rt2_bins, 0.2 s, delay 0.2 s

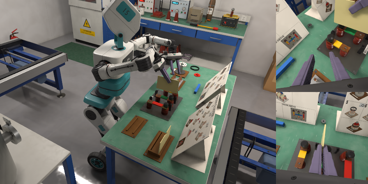R 457 46 183, 63 -5 -78, -7 -100 0, 4. L 477 248 152, 39 -57 -72, -82 -57 0, 43. Base. Camera 627 -1262 938, -25 79 -56, 94 33 6

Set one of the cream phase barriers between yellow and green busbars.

0 128 129 116 127 128 126 255 128 128 128 128 128 128 169 128 128 128
